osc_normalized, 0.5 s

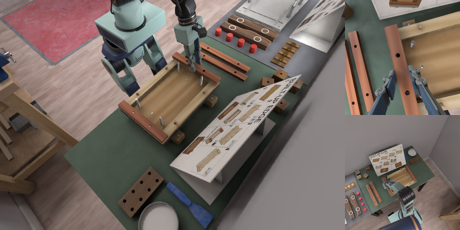R 404 15 111, 25 0 -97, 0 -100 0, 31. Base. Camera 734 -465 706, -35 34 -87, 75 66 -5

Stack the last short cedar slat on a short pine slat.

[0.002, -0.002, -0.043, 0.000, 0.000, 0.000, 1.00, 0.000, 0.000, 0.000]
